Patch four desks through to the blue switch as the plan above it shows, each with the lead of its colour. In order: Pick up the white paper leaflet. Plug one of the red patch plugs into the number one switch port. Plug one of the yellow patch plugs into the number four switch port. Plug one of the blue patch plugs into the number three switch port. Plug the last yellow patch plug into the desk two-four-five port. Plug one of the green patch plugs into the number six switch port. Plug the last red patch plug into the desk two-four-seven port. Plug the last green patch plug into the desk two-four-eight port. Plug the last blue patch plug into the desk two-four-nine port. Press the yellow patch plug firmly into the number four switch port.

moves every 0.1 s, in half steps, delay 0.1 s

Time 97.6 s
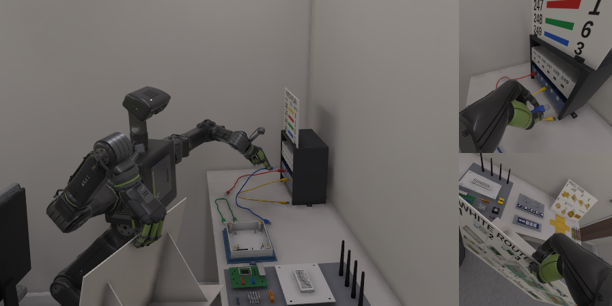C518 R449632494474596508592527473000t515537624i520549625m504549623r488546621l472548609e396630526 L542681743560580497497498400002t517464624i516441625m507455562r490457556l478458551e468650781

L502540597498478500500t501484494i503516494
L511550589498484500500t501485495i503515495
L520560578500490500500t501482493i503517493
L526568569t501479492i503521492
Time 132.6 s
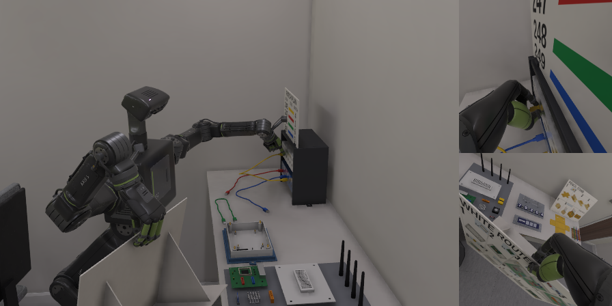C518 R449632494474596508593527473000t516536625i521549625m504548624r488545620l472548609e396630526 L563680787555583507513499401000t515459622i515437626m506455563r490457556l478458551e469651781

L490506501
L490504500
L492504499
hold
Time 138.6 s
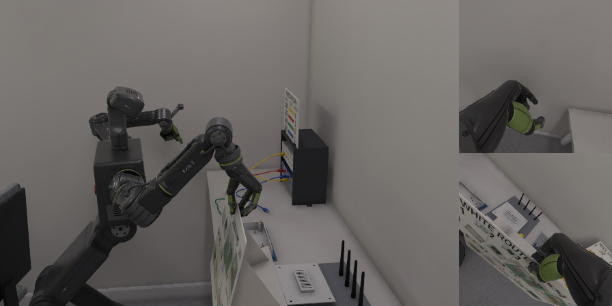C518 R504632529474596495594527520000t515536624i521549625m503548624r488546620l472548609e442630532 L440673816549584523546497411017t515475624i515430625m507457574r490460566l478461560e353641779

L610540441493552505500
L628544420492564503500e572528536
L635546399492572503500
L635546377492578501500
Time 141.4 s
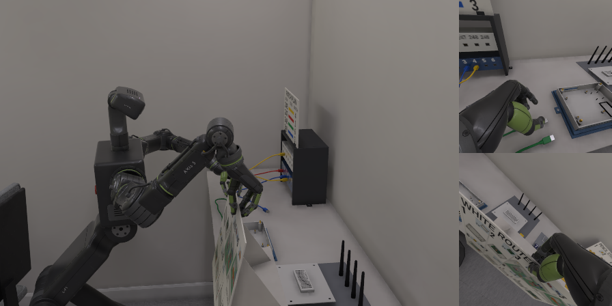C518 R504632529474596495594527520000t515536624i521549625m504548624r488545621l472548609e442630532 L502699705511579440402500482017t515475624i515430625m507457574r490460566l478461560e419663786

Rr502495497 L498568502e497524496
L498560502e499520496
L498542502
Rr500497498 L498520502
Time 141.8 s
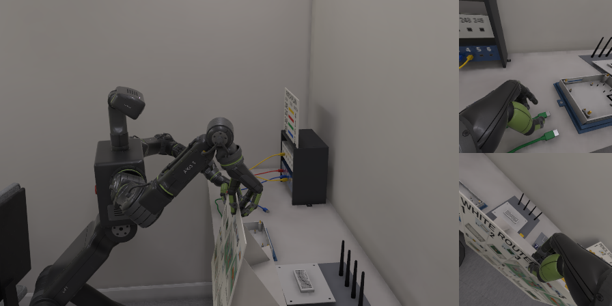C518 R504632529474596495594527520000t515536624i521549625m504548624r489545620l472548609e442630532 L502712705511579440402500482017t515475624i515430625m507457574r490460566l478461560e419668785

L498504502
hold
hold
Rm501495497r501495497 L500506498
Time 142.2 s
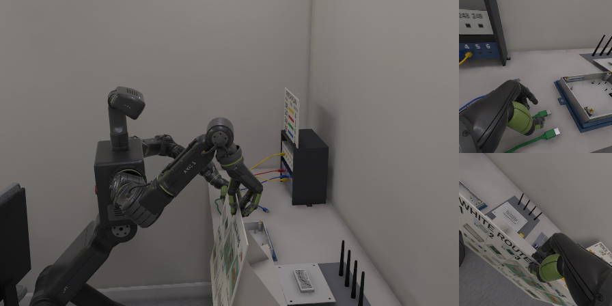C518 R504632529474596495594527520000t515536624i521549625m504548624r488546621l472548609e442630532 L502713705511579440402500482017t515475624i515430625m507457574r490460566l478461560e419668785

L501514496
L503526491498498498500
L504534487498496498500
L504534489500496500500
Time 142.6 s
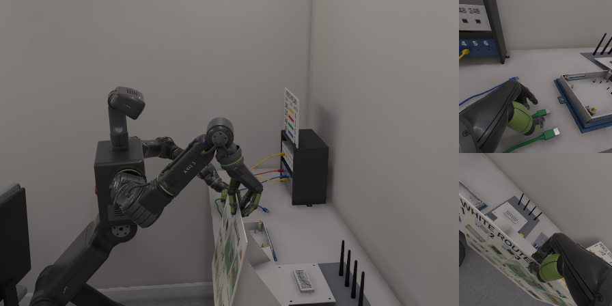C518 R504632529474596495594527520000t515536624i521549625m505548624r488545620l472548609e442630532 L503718703512578439402500480017t515475624i515430625m507457574r490460566l478461560e420672783

L503530493
L500522498500498500500
L498512500
hold
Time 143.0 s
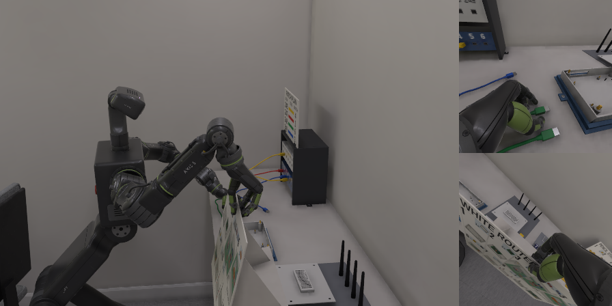C518 R504632529474596495594527520000t515536624i521549625m505548624r488545620l472548609e442630532 L504723702513578439402500479017t516476624i515431625m507457574r490460566l478461560e421675782

hold
Lt499501501
Rt497526488
Lt499496500i500505500
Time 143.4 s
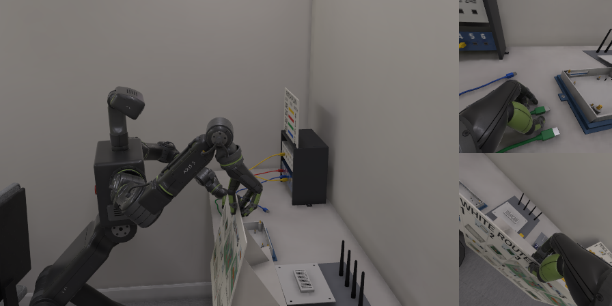C518 R504632529474596495594527520000t515536624i521549625m505548624r488545620l472548609e442630532 L504723702514578439402501479016t516475625i515431625m507457574r490460566l478461560e421676782

Lt499495500
L498504500t499494500
Lt499495500i500506500
Lt499495500
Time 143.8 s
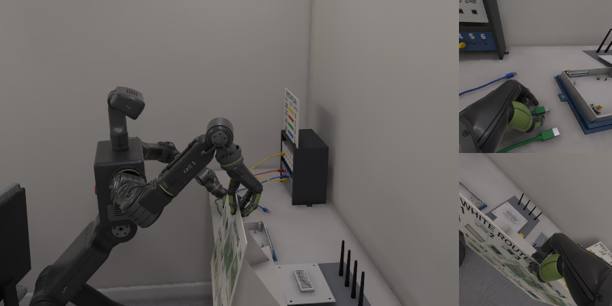C518 R504632529474596495594527520000t515536624i521549625m505548624r488545620l472548609e442630532 L504723701514578439402501479009t517470625i516435626m507457574r490460566l478461560e421676782

Lt498495500i500506500
Lt498495500i500507500
L496504503t498494500i500507500
Lt499497499i500503499
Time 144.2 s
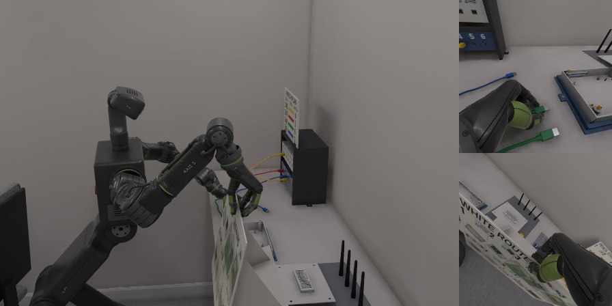C518 R504632529474596495594527520000t515536624i521549625m505548624r488545620l472548609e442630532 L504723701514578439402501479003t516467625i516440626m507457574r490460566l478461560e421676782

L496500503t500487495i502513495m500500499r500500499l501500499
L496496503t501476490i504524489m500500497r500500497l501500497
L498486502t503468485i506531484
L498476500t502477490i503524489m500500497r500500497l501500497
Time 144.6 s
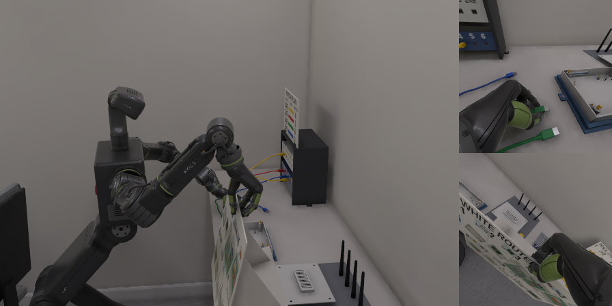C518 R504632529474596495594527520000t515536624i521549625m505548624r488545620l472548609e442630532 L504722702513579440402500479000t515464624i519442626m507457572r490460564l479461558e421675782

L498478500t503486495i500516494m500500497r500500497l501500498
L498484502t504487496i501515495m500500497r500500497l500500498
Lm500500497r500500497l500500498
L498496502m500500497r500500497l500500498
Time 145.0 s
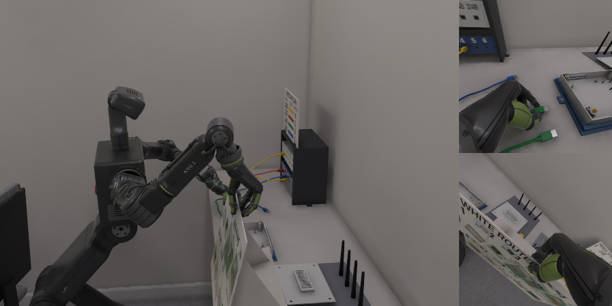C518 R504632529474596495594527520000t515536624i521549625m505548624r488545620l472548609e442630532 L504718702513579440402500479001t516465624i516442626m507457569r491460560l479461555e421674782

Rm500494496
Lt502485495m500500497r499499498l500499498
hold
L500498502
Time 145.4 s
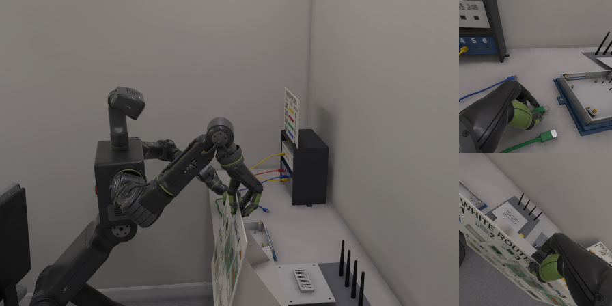C518 R504632529474596495594527520000t515536624i521549625m504548624r488545620l472548609e442630532 L504718702513579440402500479001t516465625i516442626m507456565r490460557l479460552e421674782

L505496507500496500500m500499498r500498499l500499499
L510494513500488500500
L519492521500480498500
L529490530500472498500e509504495
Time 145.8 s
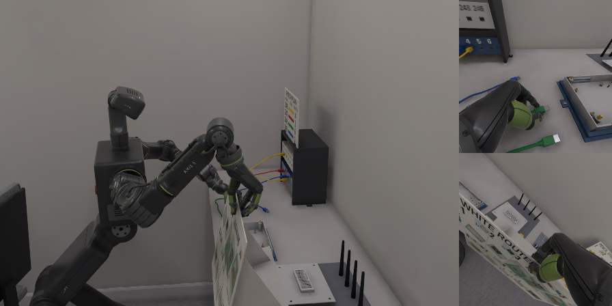C518 R504632529474596495594527520000t515536624i521549625m504548624r488545620l472548609e442630532 L506718703517579441404500473002t517465625i516442626m507455563r490458556l478459551e421674782

L536486535502466500500
L538484537502464500500
L538484539502464500500t501483494i503516493r500499499
L538484539502462500500t501485495i502514494
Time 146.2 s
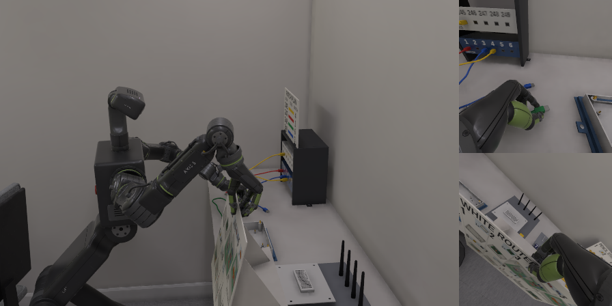C518 R504632529474596495594527520000t515536624i521549625m504548624r488545620l472548609e442630532 L515715711532579447414501450002t517465625i516442626m507455563r490458556l478459551e424675781

L538484539502462500500
L538484539502462500500t502483494i503516494
L538484537502464500500t501485495i502514495
Rt498526488m500495497 L538484537502464500500
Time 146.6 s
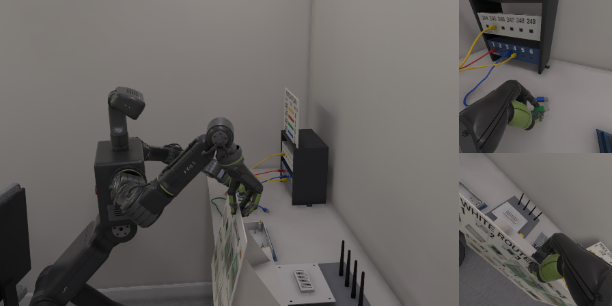C518 R504632529474596495594527520000t515536624i521549625m504548624r488545620l472548609e442630532 L525711721546579461434501425002t516465624i516442625m507455563r490457556l478459551e432678776

L540486537502462500500e541500474
L540488537502462500500t502484494i503516494e542498471
L540488538504464499500e542498469
L540490538502464500500t501485495i502515495e541502465
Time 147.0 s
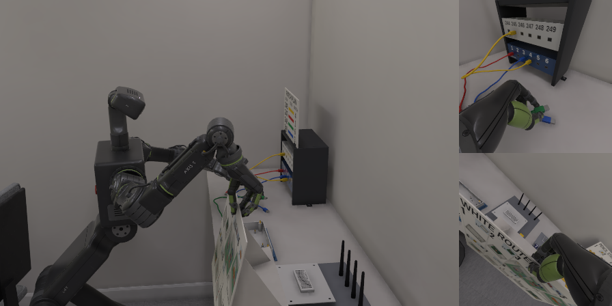C518 R505632529474596495594527520000t515536624i521549625m504548624r488545620l472548609e442630532 L533709728554580474454502411001t517465624i516442625m507455563r490457556l478459551e438678771

L540488538502462500500i502515495e543498463
L540490537502462500500e544496459
L542490536502462500500e546492457
L542490538502464500500t501483494i503518493
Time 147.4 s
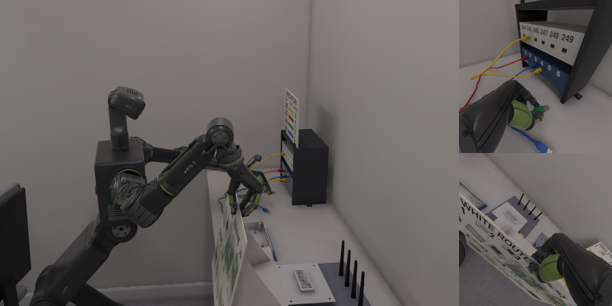C518 R504632529474596495594527520000t515536624i521549625m504548624r488545620l472548609e442630532 L543707737559580491481503402002t516465624i516441626m507455563r490457556l478459551e447677764

L540490537502464502500t502480492i504521491
L542490534502466502500t501483494i503518493
L543490528502474500500t502480492i503521491
L539494520500484500500t502477491i503524490
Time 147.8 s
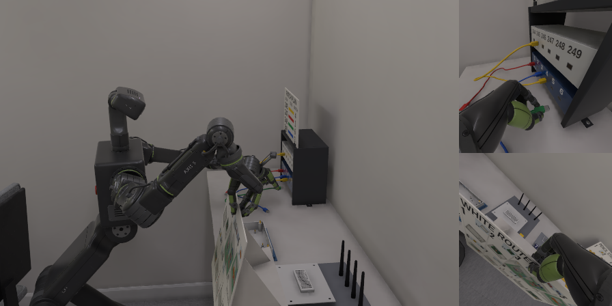C518 R505632529474596495594527520000t515536624i521549625m504548624r488545620l472548609e442630532 L554706746558581508508505400001t516465624i516442626m507455563r490457556l478459551e459674750

L530496512500492498500t503474489i505526488
L519496505t504471488i506529486
L509496503t503473489i504527487
Lt502481493i503520492m500499499l500499499
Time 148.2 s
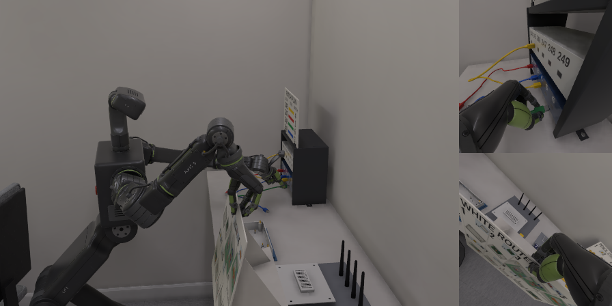C518 R505632529474596495594527520000t515536624i521549625m504548624r488545620l472548609e442630532 L559706747558581510512504401001t516464624i516442626m507455563r490457556l478459551e462673745

Lt501486495i502515494
hold
hold
hold
hold
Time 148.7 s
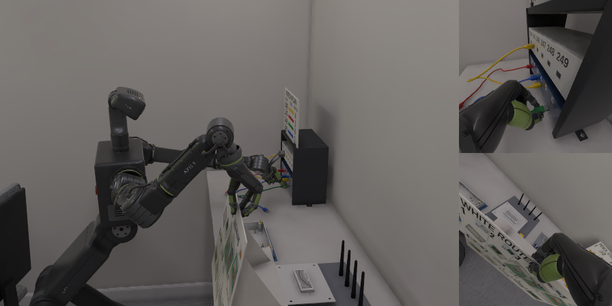C518 R504632529474596495594527520000t515536624i521549625m504548624r488545620l472548609e442630532 L559706747558580510512505401002t516465624i516441626m507454562r490457555l478458550e462673745

hold
L498498502502502500500
L499500504504504499500
L503500506504504497500
L507498505
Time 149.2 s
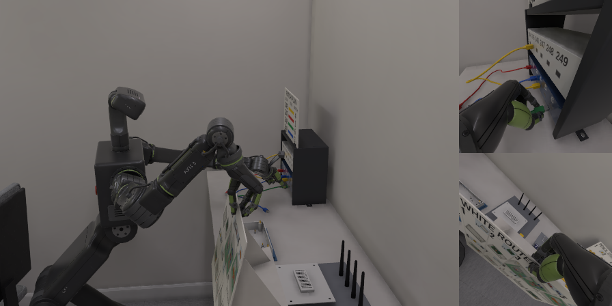C518 R504632529474596495594527520000t515536624i521549625m504548624r488545620l472548609e442630532 L559706747559580511510506401002t516465624i516441626m507454562r490457555l478458550e462673745

L507498503
L504498501
L504498499
L506496499t502483494i503518493
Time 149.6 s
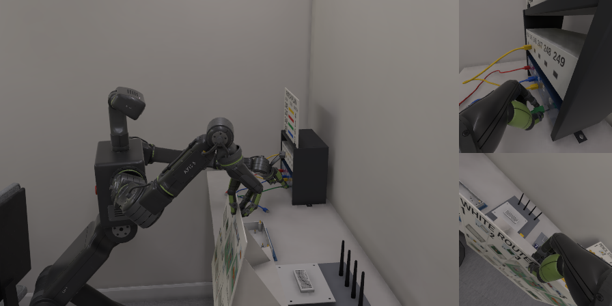C518 R504632529474596495594527520000t515536624i521549625m504548624r488545620l472548609e442630532 L561706748559580511510507401002t516465624i516441626m507454562r490457555l478458550e463673744

L508498499t503480493i504521492
L510498499t504477491i505524490
L510498500t505474489i505527487
L508500501t506471487i505529485
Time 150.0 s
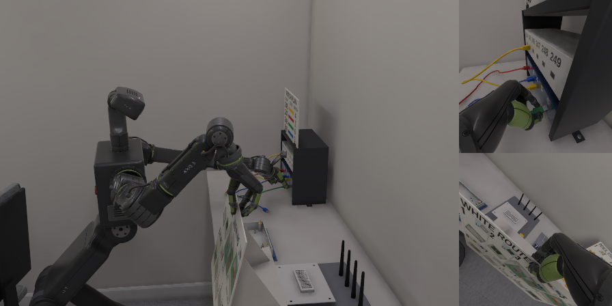C518 R504632529474596495594527520000t515536624i521549625m504548624r488545620l472548609e442630532 L562706747559580511510507401001t514464624i516442626m507454562r490457555l478458550e464672742

L506500499t507470487i506530485
L508498499
L510498499t508471487
L500500502500500500500
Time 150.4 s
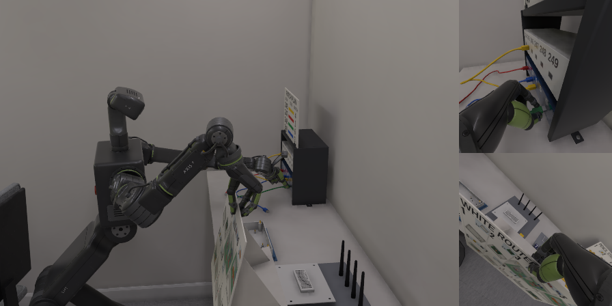C518 R504632529474596495594527520000t515536624i521549625m504548624r488545620l472548609e442630532 L563706748559580511510507401001t514464624i516442626m507454562r490457555l478458550e464672741

L496500501
hold
hold
hold
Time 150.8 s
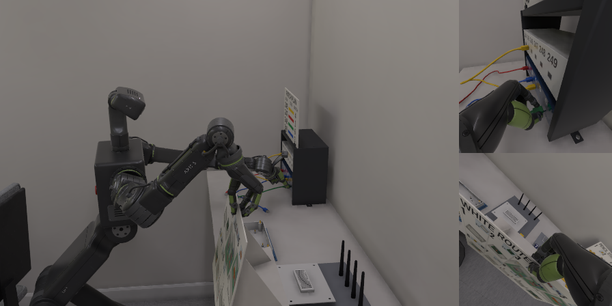C518 R504632529474596495594527520000t515536624i521549625m504548624r488545620l472548609e442630532 L563706747559580511510507401001t515464624i516442626m507454562r490457555l478458550e464672741

hold
L504500497500502498500
L507500493t508464481i508537479
L515500492t509462480i509538477
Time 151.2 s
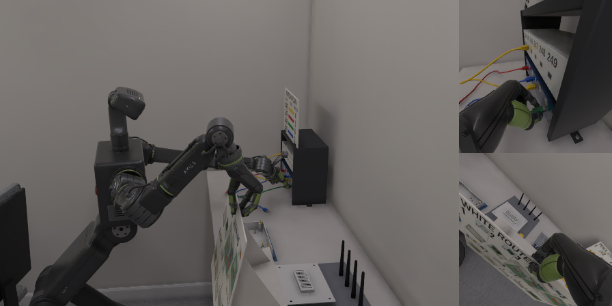C518 R504632529474596495594527520000t515536624i521549625m504548624r488545620l472548609e442630532 L563706747559580511510507401001t515464624i516441626m507454562r490457555l478458550e464672741

L523500491t509462479i509539476
L529500490
L529500492t506463480
L523502491
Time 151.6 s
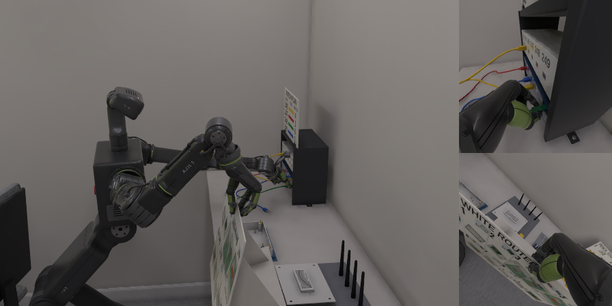C518 R504632529474596495594527520000t515536624i521549625m504548624r488545620l472548609e442630532 L566706747559580512511507401000t513460623i515438626m507454562r490457555l478458550e466670736

L517502491
L509502495
L500502500
L492502503
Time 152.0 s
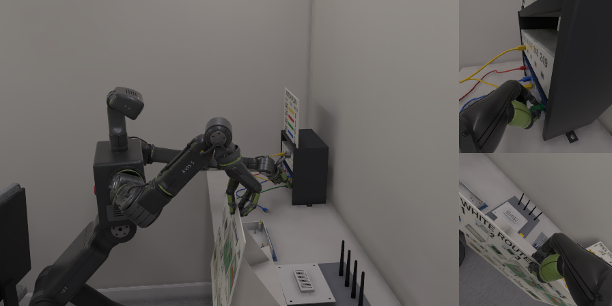C518 R504632529474596495594527520000t515536624i521549625m504548624r488545620l472548609e442630532 L566705746559580512510507401000t512458622i515436626m507454562r490457555l478458550e467670736

L488502504
L490500501498502500500
hold
L494500501
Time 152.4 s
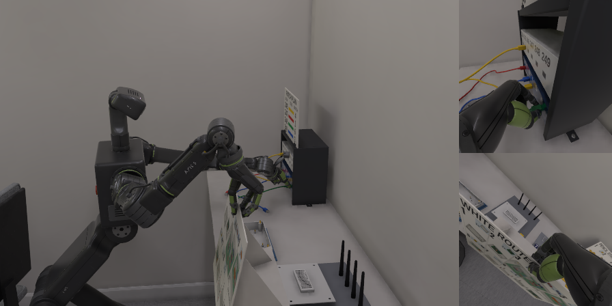C518 R505632528474596495594527520000t515536624i521549625m504548624r488545620l472548609e442630532 L565706746560580511509507401000t514459623i515437626m507454562r490457555l478458550e465672739

hold
Lt504474486i507534484
L496500503t501491497i502512497
Lt500501500i500499500
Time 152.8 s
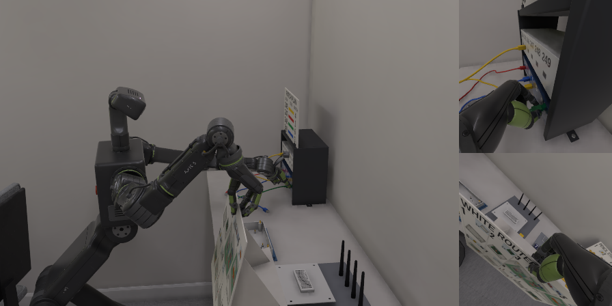C518 R505632529474596495594527520000t515536624i521549625m504548624r488545620l472548609e442630532 L565706747560580511509506401000t514460623i515437626m507454562r490457555l478458550e465671740

L496500503t500502500i500496500
Lt500504500i499495500
L498498502t500514500i500491499m500501505r500502504l501502503
L498496502t500515501i500496499m500503506r500501504l501503504
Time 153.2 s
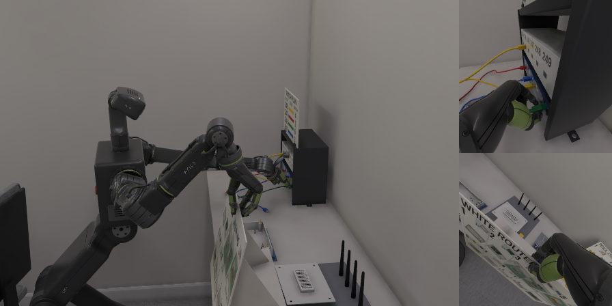C518 R504632529474596495594527520000t515536624i521549625m504548624r488545620l472548609e442630532 L565706747559580510509506401005t514464623i515433626m507454562r490457555l478458550e465672739

L494490501t500510501m499500507r500502507l500502504
L488484500t500503501i500502500m499500506r500501504
L482474499m500500506l500499504
L477466497m500501504r500500502
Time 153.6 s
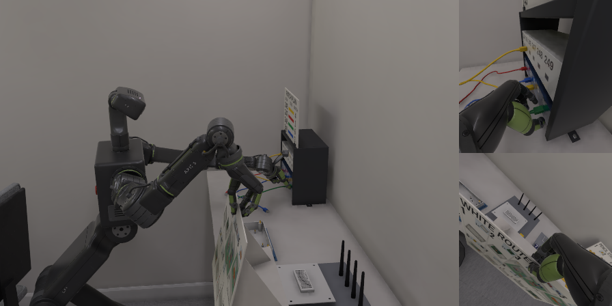C518 R505632529474596495594527520000t515536624i521549625m504548624r488545620l472548609e442630532 L563703746559580510509506401018t514476624i515430626m506456572r490460562l478460556e464671742

L474462500500504500500m500500502
L470466500500508500500r500500502l500500501
L466474505500516500500r500500502e473496551
L465482509498526500500
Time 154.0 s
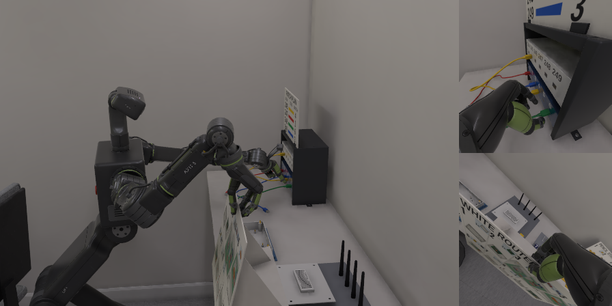C518 R504632529474596495594527520000t515536624i521549625m504548624r488545620l472548609e442630532 L558697746560580508505506400017t514476625i515430626m506457574r490460564l478460558e461671747

L466488513498532500500l501501501
L464490514498536500500
L461490512498536500500
L461490512498536500500
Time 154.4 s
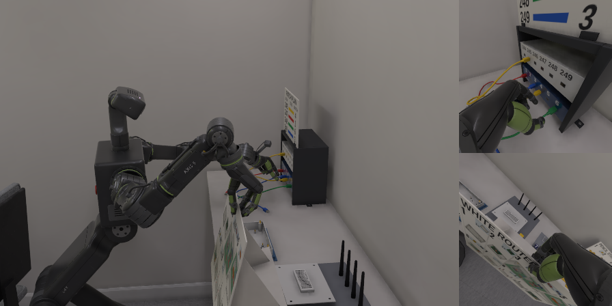C518 R504632529474596495594527520000t515536624i521549625m504548624r488545620l472548609e442630532 L550694748560580491477506403017t515476625i515430626m506457574r490460566l479461559e449672765

L463492512498536500500
L463490512498536500500e443488551
L465490511498536500500
L466490513498536500500
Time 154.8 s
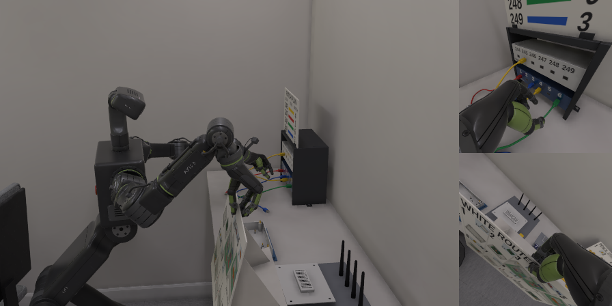C518 R504632529474596495594527520000t515536624i521549625m504548624r488545620l472548609e442630532 L542692750555580474452505413017t515476625i515430626m506457574r490460566l479461559e436670776

L464492514498536500500
L464490514498538500500
L465490511496538501500
L465490511496536501500
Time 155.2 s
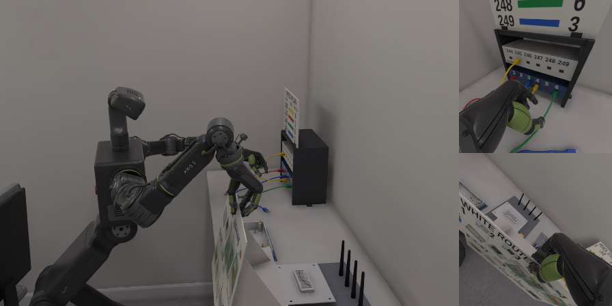C518 R504632529474596495594527520000t515536624i521549625m504548624r488545620l472548609e442630532 L534691752545580459429503429017t515476625i515430626m506457574r490460566l479461559e424667783

Rt499527488m501496498r501496498 L466492513498536500500
L466490513500536500500
L466488513498536500500
L465490511498536500500
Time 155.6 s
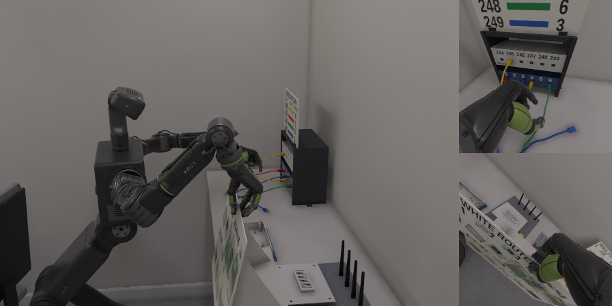C518 R505632529474596495594527520000t515536624i521549625m504548624r488545620l472548609e442630532 L528689753533580449415503448017t515476625i515430626m506457574r490460566l479461559e418665786

L466490513498536500500
L467490511498536500500
L467490511500536500500
L467492509500538502500
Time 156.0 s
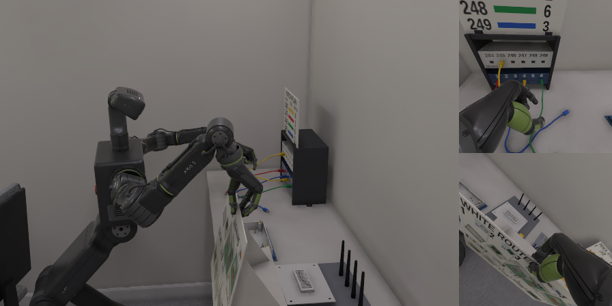C518 R504632529474596495594527520000t515536624i521549625m504548624r488545620l472548609e442630532 L520687755518579441404502472017t515476625i515430626m506457574r490460566l479461559e413664788

L467490509500538502500e502496500
L467490509498538500500e506496499
L467490511498536500500
L467490509500536500500
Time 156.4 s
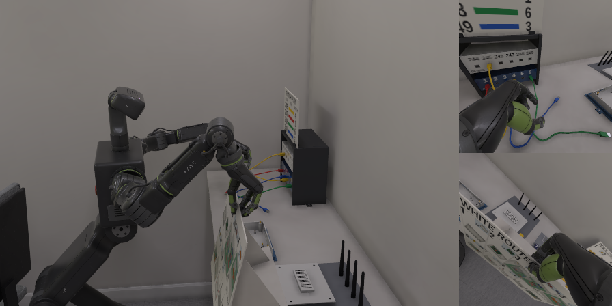C518 R504632529474596495594527520000t515536624i521549625m504548624r488545620l472548609e442630532 L513686757500579438400501500017t515476625i515430626m506457574r490460566l479461559e413663788

L467490509500536500500
L467492509500536502500
L468500515500532502500
L470514527500526500500
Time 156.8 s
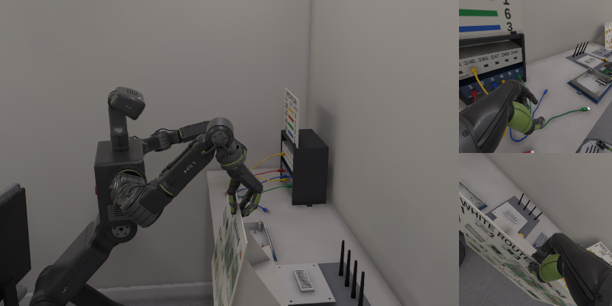C518 R504632529474596495594527520000t515536624i521549625m504548624r488545620l472548609e442630532 L504685759482579441404500529017t515476625i515430626m506457574r490460566l479461559e418664786

L472536543500518500500
L474554556500510502500
L479566562
L482574557500500500500
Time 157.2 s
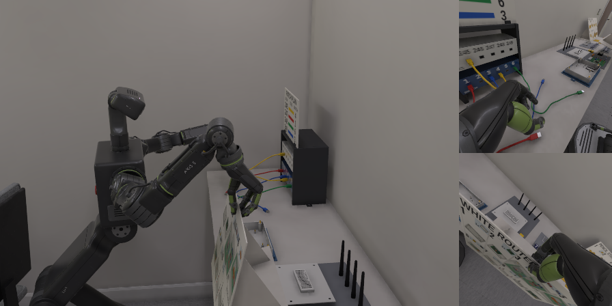C518 R504632529474596495594527520000t515536624i521549625m504548624r488545620l472548609e442630532 L499696770476578443407499537017t515476625i515430626m506457574r490460566l479461559e418667785

L486574541
L490570526
L496554511
L498536502e504506497
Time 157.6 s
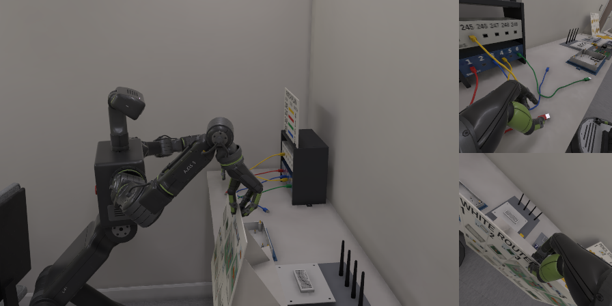C518 R504632529474596495594527520000t515536624i521549625m504548624r488545620l472548609e442630532 L497710776476578442407500537017t515476625i515430626m506457574r490460566l479461559e419671784

L498516500
hold
hold
L498498500
hold
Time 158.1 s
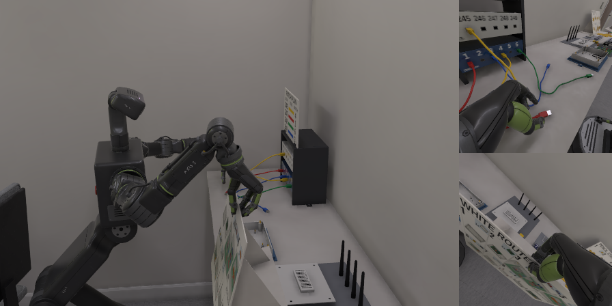C518 R504632529474596495594527520000t515536624i521549625m504548624r488545620l472548609e442630532 L497713776477579443407499537017t515476625i515430626m506457574r490460566l479461559e420671784

hold
hold
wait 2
L497506496
L495514493500498498500
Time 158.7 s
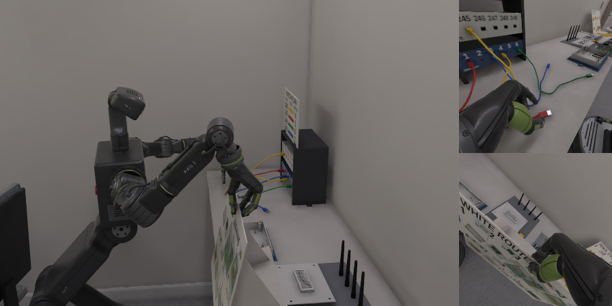C518 R504632529474596495594527520000t515536624i521549625m504548624r488545620l472548609e442630532 L497714776477579443407499537017t515476625i515430626m506457574r490460566l479461559e419672784

L494522489500496498500
L494528489500494498500
L495530491
L495526493500498500500
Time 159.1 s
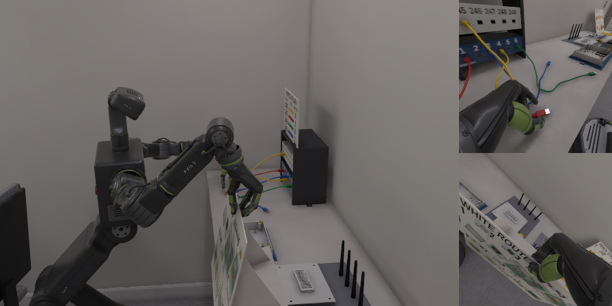C518 R504632529474596495594527520000t515536624i521549625m504548624r488545620l472548609e442630532 L496720774479579442406500534017t515476625i515430626m506457574r490460566l479461559e416674784

L497518494
L498510498
L498504500
hold
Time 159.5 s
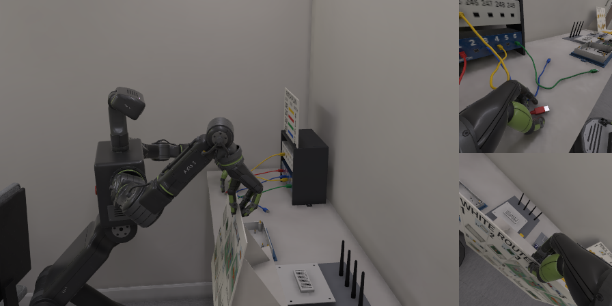C518 R504632529474596495594527520000t515536624i521549625m504548624r488545620l472548609e442630532 L496723773479579442406500534017t515476625i515430626m506457574r490460566l479461559e416675784

hold
hold
L498500500
L498502500
L498502500
